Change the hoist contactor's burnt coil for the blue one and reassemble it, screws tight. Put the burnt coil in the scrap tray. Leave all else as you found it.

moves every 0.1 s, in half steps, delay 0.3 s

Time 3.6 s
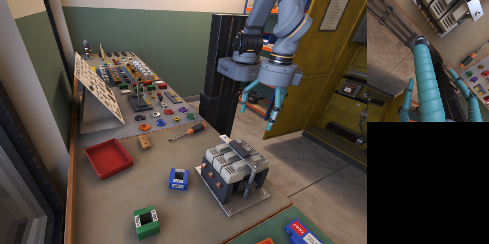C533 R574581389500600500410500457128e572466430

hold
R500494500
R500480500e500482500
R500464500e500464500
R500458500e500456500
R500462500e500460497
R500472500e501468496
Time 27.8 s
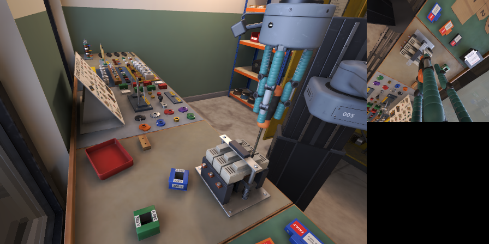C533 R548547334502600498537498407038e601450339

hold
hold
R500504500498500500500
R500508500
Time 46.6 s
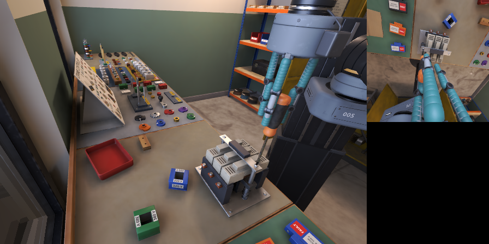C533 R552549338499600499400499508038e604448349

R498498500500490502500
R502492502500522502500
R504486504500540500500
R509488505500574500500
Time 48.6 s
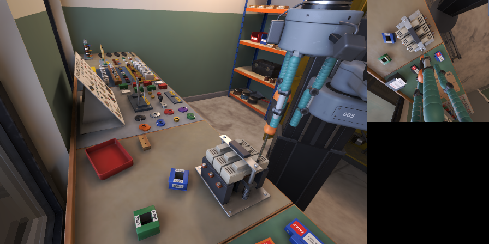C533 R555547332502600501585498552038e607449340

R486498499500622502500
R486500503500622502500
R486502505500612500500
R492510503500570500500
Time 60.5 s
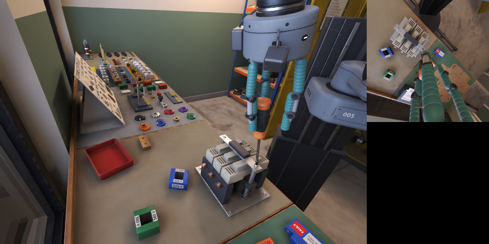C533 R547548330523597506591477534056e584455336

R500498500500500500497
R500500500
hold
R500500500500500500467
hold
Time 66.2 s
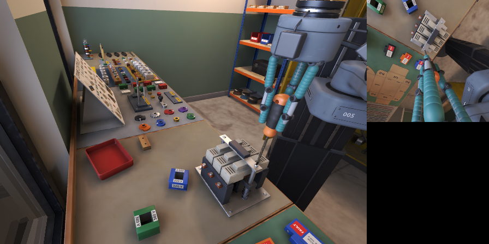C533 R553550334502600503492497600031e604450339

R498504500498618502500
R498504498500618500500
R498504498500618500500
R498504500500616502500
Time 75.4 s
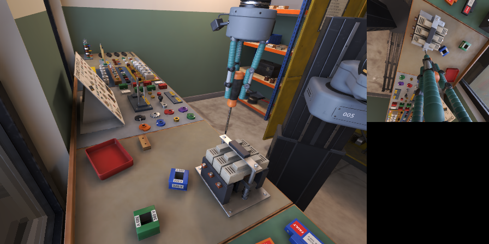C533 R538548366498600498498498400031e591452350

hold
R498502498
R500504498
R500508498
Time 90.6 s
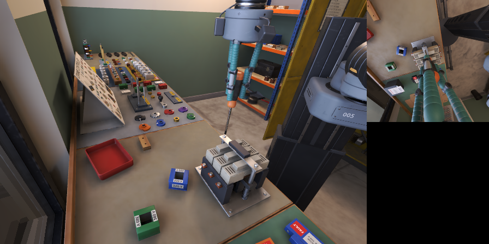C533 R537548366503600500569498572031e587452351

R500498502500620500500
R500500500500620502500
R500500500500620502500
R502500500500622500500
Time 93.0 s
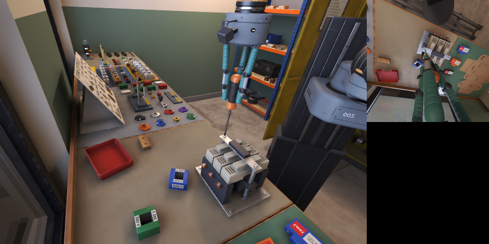C533 R537550366502600498600498508031e587452351

R502504500500380498500
R502504500500382498500
R502504500500382498500e502500496
R502504500502382498500
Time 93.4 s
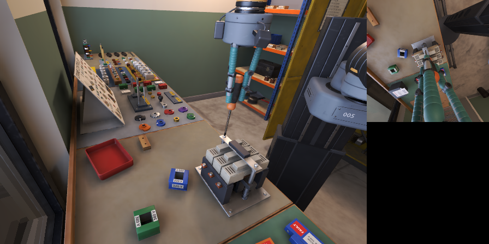C533 R537550365502600501559498581031e587452351

R502504498502382498500
R500504500502382498500
R500504502500382498500
R500504502500382498500
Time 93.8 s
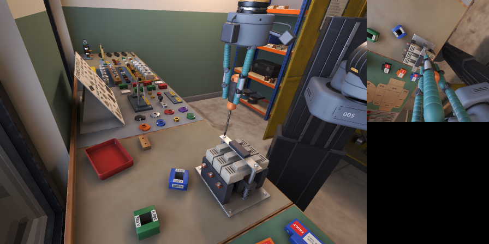C533 R538550365501600503478497597031e588451350

R500504500502382498500
R500504500502382498500
R500504502502392500500
R500502502500436500500
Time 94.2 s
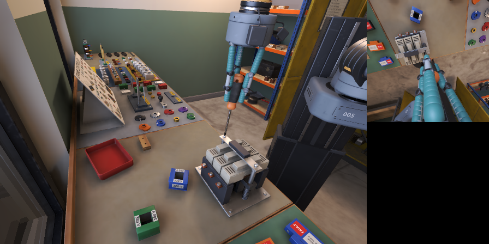C533 R538550366499600502412498547031e590450351

R500498500500488500500
R500492500502522500500
R500486498502542500500
R500488500500574500500
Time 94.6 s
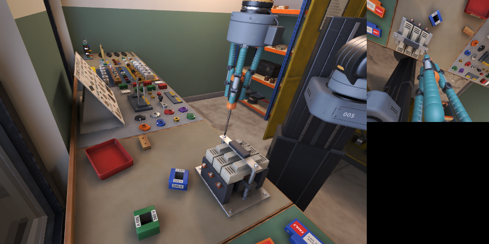C533 R538550366497600501401497490031e591449352

R500496500498604500500
R498500498498618500500
R498500498500620500500
R500498500500620500500
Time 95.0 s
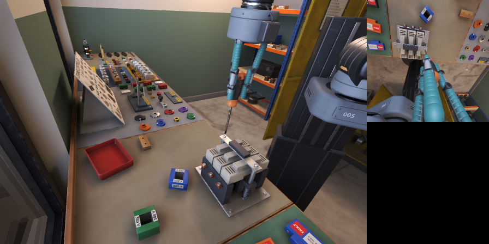C533 R538548366499600503405498532031e591450352

R500500500500620502500
R500500500500622502500
R500500500500622502500
R500500500500622500500
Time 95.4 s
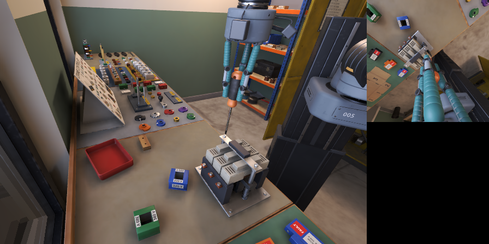C533 R538548365502600503465498594031e589451351

R498500500498622500500
R498500502500620502500
R500498502500620502500
R502498500500622502500
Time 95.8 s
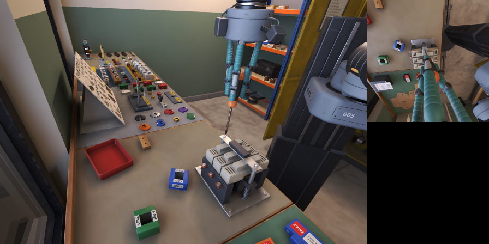C533 R537548365504600501552498585031e588451351

R500500500500622500500
R498500500500620500500
R500500502500622500500
R502500502500622502500
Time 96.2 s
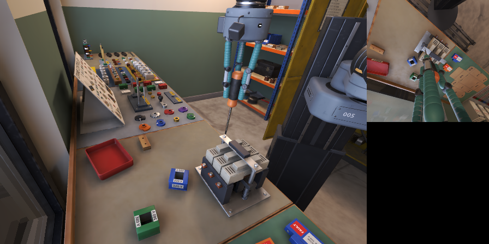C533 R537548366502600498599498513031e588452351

R502500500500620502500
R500500500500620500500
R500500500500612500500
R500508500500572500500
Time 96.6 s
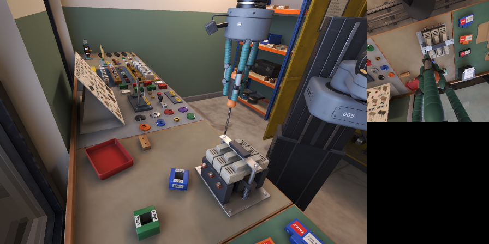C533 R537548366500600497572498431031e589452350

R502516500500528500500
R500514500
hold
hold
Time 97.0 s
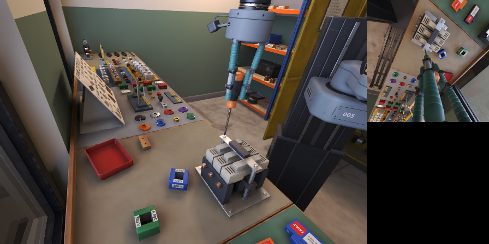C533 R537549366498600498515498401031e590453350

R500504500500452500500
R500504500500404500500
R500504500500384498500
R498504498500384498500
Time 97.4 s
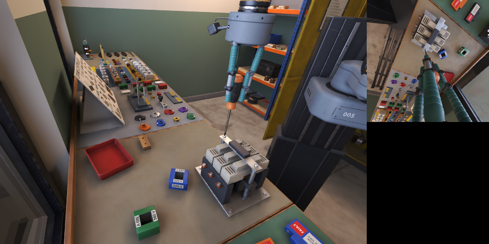C533 R537550366498600498518498402031e590453350

R500504498500382498500
R500504498500382500500
R502504498500382500500
R502504498500382498500
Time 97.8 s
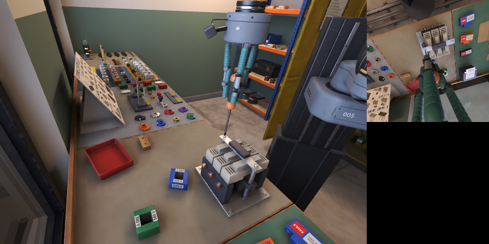C533 R537550366501600497585498447031e588453351

R500504498500382498500
R500504498500382498500
R502504498500382498500
R502504500500382498500
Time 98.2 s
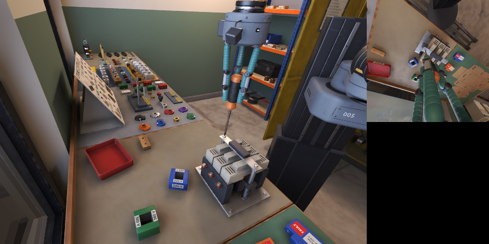C533 R537550366502600499596498529031e587452351

R502504500500382498500e502502496
R502504500500382498500
R502504500502382498500
R502504500502382498500
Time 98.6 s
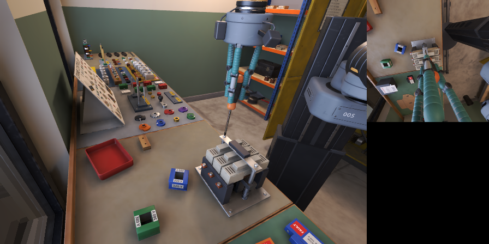C533 R537550365502600501540498591031e587451351

R500504500502382496500
R502504502502382498500
R502504502502382498500
R502504502502382498500
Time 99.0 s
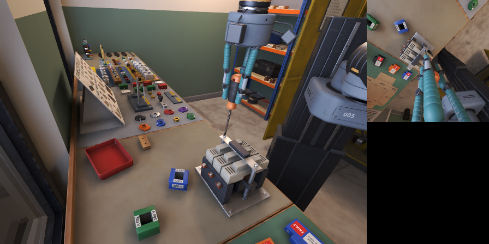C533 R538550365500600503457497590031e589451350

R500504502502382498500
R500502502502392498500
R500502502502436498500
R500498500502488500500
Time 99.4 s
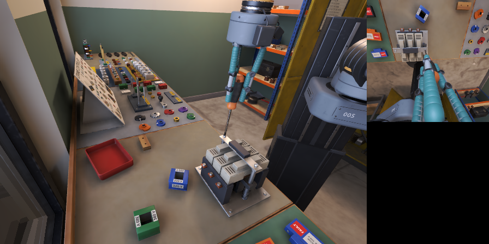C533 R538550365498600503404497527031e590450351

R500492500502522500500
R500486500500542500500
R500488500500574500500
R500496500500604500500
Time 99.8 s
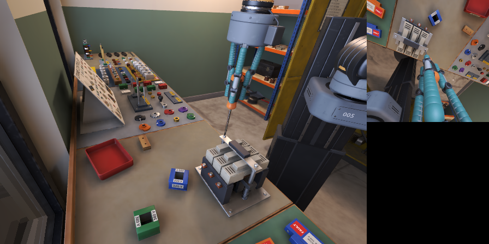C533 R538550366497600502400497494031e591450352

R500500498500618500500
R498500500500620502500
R498500500498622502500
R500500500498622502500
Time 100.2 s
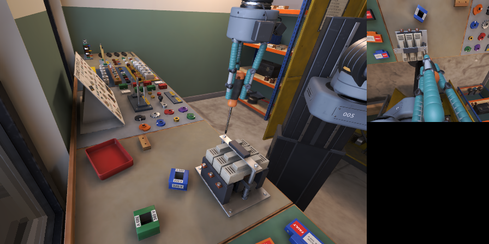C533 R538548365499600503415498552031e591450351

R500500500498620500500
R500500500500620500500
R498500500500622502500
R498500500500622502500
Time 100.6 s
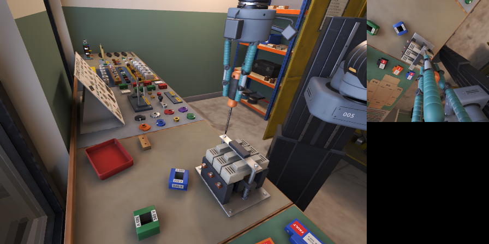C533 R538548366502600502487498599031e589451350

R500498500500620502500
R500498502500620500500
R500500500500620500500
R500500500500620502500
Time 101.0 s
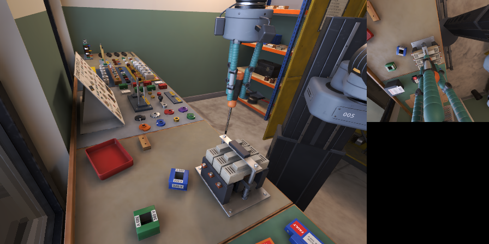C533 R537548365503600500570498572031e587452351

R500500502500622502500
R500498502500622502500
R500500500500620500500
R500500500500620500500
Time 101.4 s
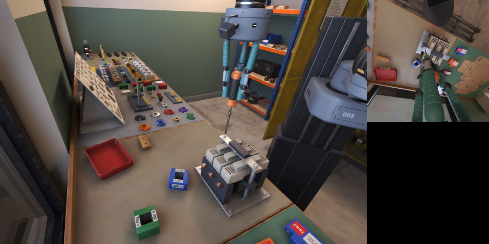C533 R537548366502600498600498491031e588452351

R502500500500620500500
R502500500500614502500
R500508500500572502500
R500516500500526500500
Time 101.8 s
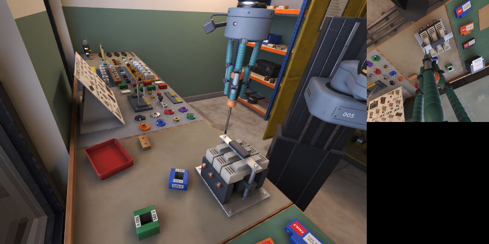C533 R537548366500600497555498417031e589453350

R500514500
hold
R502504500498500500500
hold
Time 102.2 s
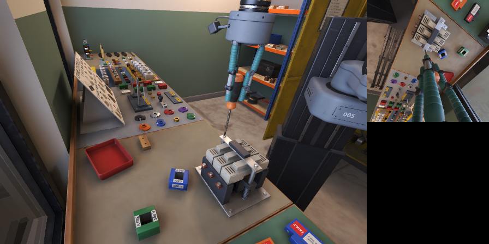C533 R537550366498600498515498401031e590453350

R500504500
R500504498500492498500
R498504498500452498500
R500504498500408498500
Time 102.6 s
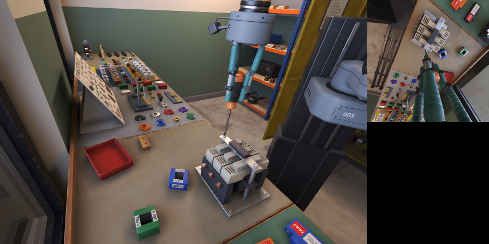C533 R538550366497600497515498401031e590453350

R500504500500386498500
R500504498500384500500
R500504498500384500500
R500504498500382498500
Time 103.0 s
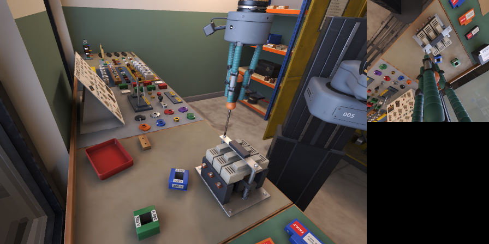C533 R537550366499600497556498417031e589453350

R500504498500382498500
R502504498500382498500
R502504500500382500500
R502504500500382498500
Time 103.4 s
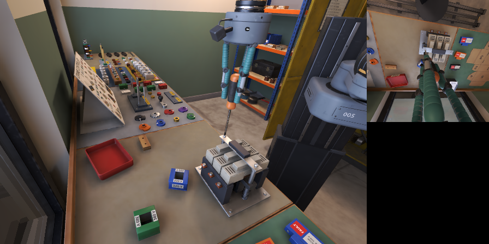C533 R537550366502600498599498487031e587453351

R502504500500382498500
R502504500500382498500
R502504500500382498500
R502504498502382498500e503502494
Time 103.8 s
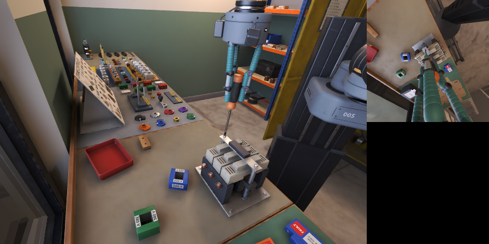C533 R537550366503600500575498566031e587452351

R502504498502382498500
R502504500502382498500
R502502502500380498500
R502502502500382498500
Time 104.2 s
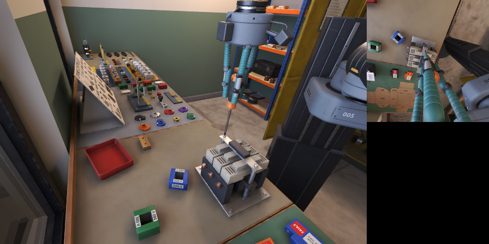C533 R537550365502600502499498600031e588452350

R500502502502382498500
R500502500502384500500
R500502500502384500500
R500502502502390498500
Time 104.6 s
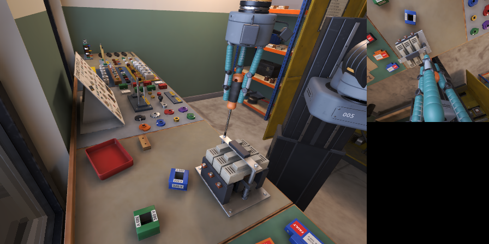C533 R538550366499600503423498564031e590451350

R500502502500430498500
hold
hold
hold
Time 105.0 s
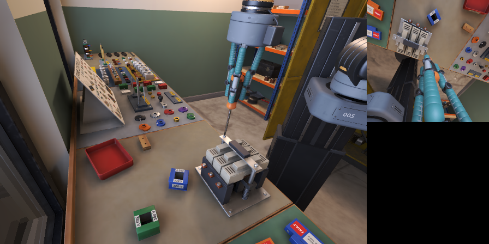C533 R538550366497600502401498489031e591450352

R500500500
R500496500
R500490500500500500500
R500486500
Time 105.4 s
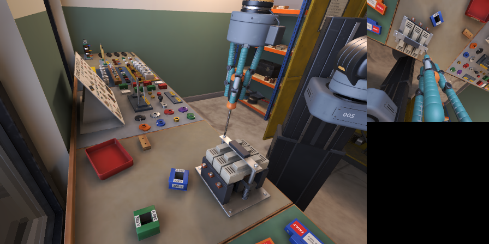C533 R538550366497600502401497485031e591450352

R500486500
R500488502500504500500
R499492506498514502500
R495498512493528507500
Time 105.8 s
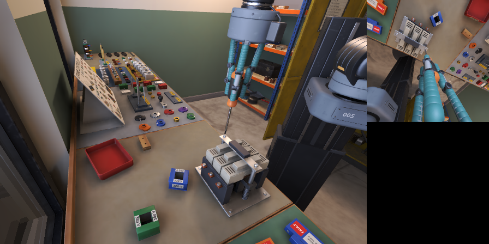C533 R538548366497600502401497485031e592450352

R492514521485554513500
R489530531478576518500
R487538535473584516500
R487540535469586515500
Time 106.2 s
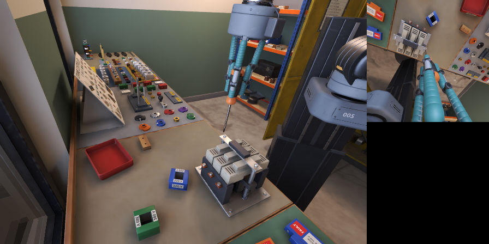C533 R537547367494600499400494500031e593449353

R487540535465586511500
R489540535463584509500
R489540535458582506500
R489540535454582504500
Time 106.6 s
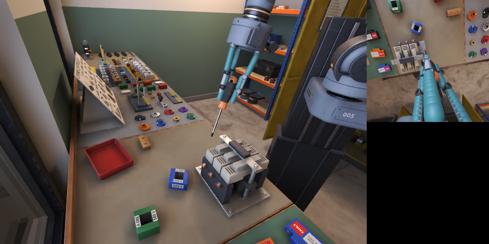C533 R534555374477596486421490561031e591449357

R487540535452580500500
R487538535448578499500e473536581
R487538535444576497500
R489538533443572495500
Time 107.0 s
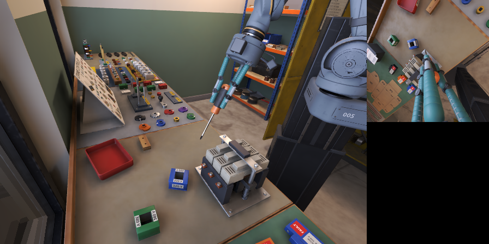C533 R532564382462589475471514595031e585452371

R487538535441568491500
R487540537437566490500
R487538535433564488500
R489538535430560486500
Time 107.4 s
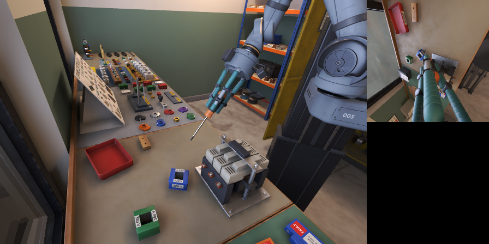C533 R529572390448578465523553582031e579460391

R489538535428556482500
R487538535428554482500
R489538535426550481500
R489536535422546479500
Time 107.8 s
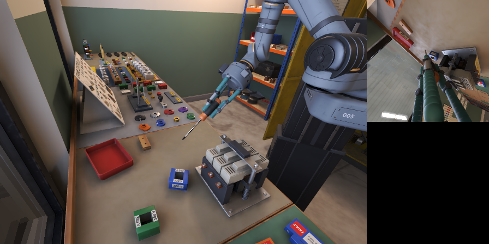C533 R526581397436562455557578527031e577475416

R489536537420542477500
R489538537419538475500
R489538535419532473500
R489538535417530473500
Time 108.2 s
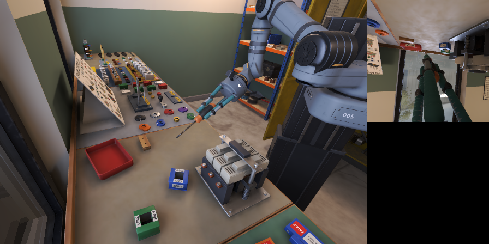C533 R523589405427545448566564461031e578494439

R491538535417526471500
R491540535417520471500
R491542533421516473500
R491548531430512476500
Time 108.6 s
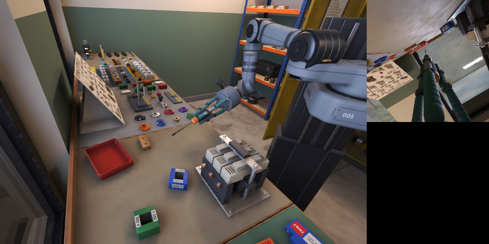C533 R521597413421525444560513421031e579517455

R494560523450508482500
R495566512471504489500
R496550504489504493500
R498530502
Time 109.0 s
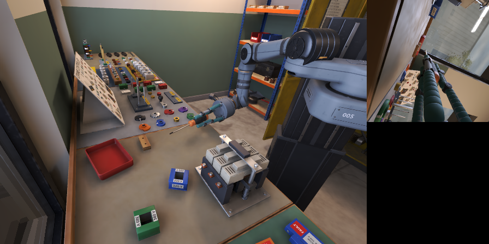C533 R519607420419507442551458425031e579540461

hold
hold
R500500500500500500500
hold
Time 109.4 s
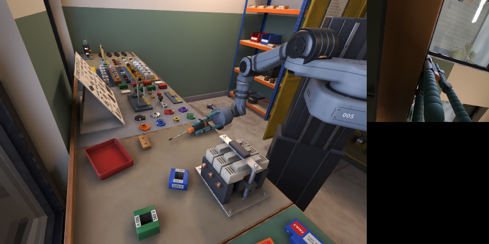C533 R519616421418505443548450428031e581554458

R500500500500500500510
R500500500500500500504
hold
hold
